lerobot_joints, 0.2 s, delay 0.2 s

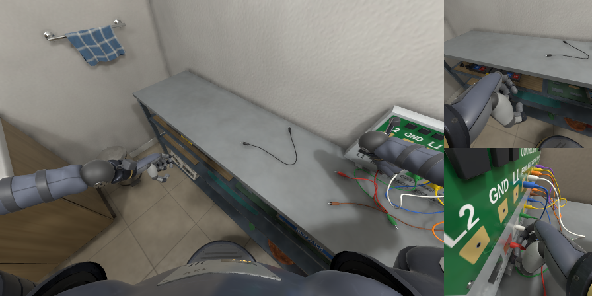R joints 54 79 -77 91 38 -89 168, 436 -664 76, 40 -39 -83, -70 -71 0, 1, tips 18 35 107, 18 57 109, 7 45 62, -10 43 56, -23 42 51. L joints 75 78 -107 128 50 -20 70, 411 182 90, -10 -57 -82, -98 18 0, 13, tips 17 -27 107, 17 -67 107, 7 -44 74, -10 -40 66, -22 -39 60. Torso joints 753. Base. Head -2 52. Camera 124 -2 597, 62 -2 -79, -3 -100 0
{"right_j1.pos": 53.8, "right_j2.pos": 78.9, "right_j3.pos": -76.6, "right_j4.pos": 90.5, "right_j5.pos": 37.9, "right_j6.pos": -89.4, "right_j7.pos": 167.6, "right_grip.pos": 1, "right_thumb_x.pos": 18.1, "right_thumb_y.pos": 34.9, "right_thumb_z.pos": 106.9, "right_index_x.pos": 18.2, "right_index_y.pos": 57.4, "right_index_z.pos": 109.0, "right_middle_x.pos": 6.8, "right_middle_y.pos": 45.0, "right_middle_z.pos": 62.1, "right_ring_x.pos": -10.4, "right_ring_y.pos": 43.0, "right_ring_z.pos": 55.7, "right_little_x.pos": -22.5, "right_little_y.pos": 41.8, "right_little_z.pos": 50.5, "left_j1.pos": 75.2, "left_j2.pos": 78.2, "left_j3.pos": -106.8, "left_j4.pos": 127.9, "left_j5.pos": 50.5, "left_j6.pos": -19.6, "left_j7.pos": 69.8, "left_grip.pos": 14, "left_thumb_x.pos": 16.8, "left_thumb_y.pos": -27.3, "left_thumb_z.pos": 106.7, "left_index_x.pos": 17.3, "left_index_y.pos": -67.1, "left_index_z.pos": 107.2, "left_middle_x.pos": 6.5, "left_middle_y.pos": -43.6, "left_middle_z.pos": 74.0, "left_ring_x.pos": -10.0, "left_ring_y.pos": -40.2, "left_ring_z.pos": 66.2, "left_little_x.pos": -21.6, "left_little_y.pos": -39.2, "left_little_z.pos": 59.7, "t1.pos": 752.6, "forward.pos": 0.0, "left.pos": 0.0, "turn_left.pos": 0.0, "pan.pos": -1.9, "tilt.pos": 51.8}

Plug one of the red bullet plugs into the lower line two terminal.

{"right_j1.pos": 53.7, "right_j2.pos": 76.9, "right_j3.pos": -76.4, "right_j4.pos": 87.3, "right_j5.pos": 35.8, "right_j6.pos": -88.7, "right_j7.pos": 169.9, "right_grip.pos": 0, "right_thumb_x.pos": 21.4, "right_thumb_y.pos": 54.8, "right_thumb_z.pos": 94.0, "right_index_x.pos": 23.2, "right_index_y.pos": 37.5, "right_index_z.pos": 95.0, "right_middle_x.pos": 6.8, "right_middle_y.pos": 45.0, "right_middle_z.pos": 62.3, "right_ring_x.pos": -11.0, "right_ring_y.pos": 43.7, "right_ring_z.pos": 55.2, "right_little_x.pos": -22.1, "right_little_y.pos": 41.7, "right_little_z.pos": 50.7, "left_j1.pos": 75.1, "left_j2.pos": 77.7, "left_j3.pos": -106.7, "left_j4.pos": 127.7, "left_j5.pos": 50.4, "left_j6.pos": -19.9, "left_j7.pos": 70.1, "left_grip.pos": 14, "left_thumb_x.pos": 16.8, "left_thumb_y.pos": -27.4, "left_thumb_z.pos": 106.7, "left_index_x.pos": 18.0, "left_index_y.pos": -67.4, "left_index_z.pos": 107.3, "left_middle_x.pos": 6.5, "left_middle_y.pos": -43.6, "left_middle_z.pos": 74.2, "left_ring_x.pos": -10.1, "left_ring_y.pos": -40.4, "left_ring_z.pos": 66.2, "left_little_x.pos": -21.2, "left_little_y.pos": -39.3, "left_little_z.pos": 59.2, "t1.pos": 752.7, "forward.pos": 0.0, "left.pos": 0.0, "turn_left.pos": 0.0, "pan.pos": -1.9, "tilt.pos": 51.8}
